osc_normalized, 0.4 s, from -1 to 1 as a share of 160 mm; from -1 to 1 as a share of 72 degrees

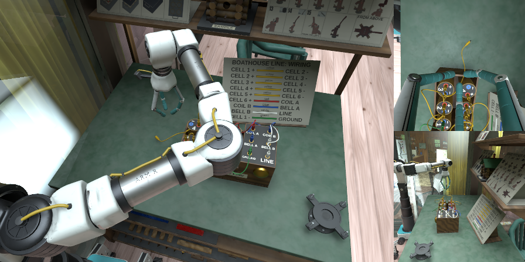R 545 -298 273, 6 6 -100, 89 -45 2, 22, tips 0 -17 199, 15 8 199, -15 9 199. Base. Camera -84 -555 992, 60 14 -78, 19 -98 -3

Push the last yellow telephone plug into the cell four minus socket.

[0.168, 0.315, -0.158, 0.099, 0.012, -0.485, 0.74, 0.000, 0.000, 0.000, 0.000, 0.000, 0.000, 0.000, 0.000, 0.000, 0.000, 0.000, 0.000]
